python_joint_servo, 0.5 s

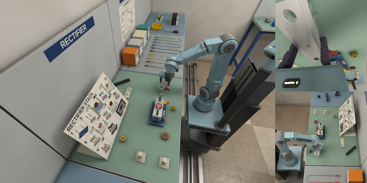R joints 55 1 65 122 -19 68 -80, 391 54 945, 0 0 -100, -95 32 0, 55. Torso joints 360. Base. Camera 412 861 1684, 19 -66 -73, -97 -24 -3
arm.servo_j([0.965, 0.012, 1.134, 2.125, -0.339, 1.191, -1.401])
arm.gripper.move(0.055)
torso.move(0.360)
base.move(0.000, 0.000, 0.000)

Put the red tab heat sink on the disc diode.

arm.servo_j([0.867, 0.007, 1.168, 1.770, -0.499, 1.640, -1.578])
arm.gripper.move(0.046)
